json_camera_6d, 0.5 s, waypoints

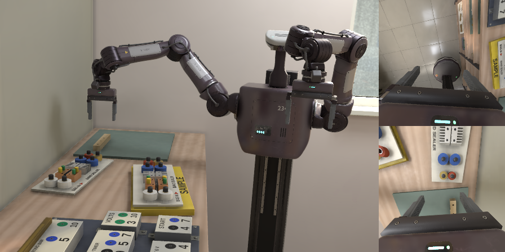R -366 -37 1751, -5 98 21, -100 -5 2, 90. L 351 -11 1230, -5 97 22, -95 -11 29, 110. Base. Camera 560, 5 -97 -22
{"right": {"position": [-0.366, -0.037, 1.751], "rotation": [-0.035, 0.213, -0.976, -0.998, -0.055, 0.024], "gripper": 0.090}, "left": {"position": [0.351, -0.011, 1.230], "rotation": [-0.303, 0.197, -0.933, -0.952, -0.110, 0.286], "gripper": 0.110}, "base": [0.000, 0.000, 0.000]}

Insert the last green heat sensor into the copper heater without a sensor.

{"done": true}
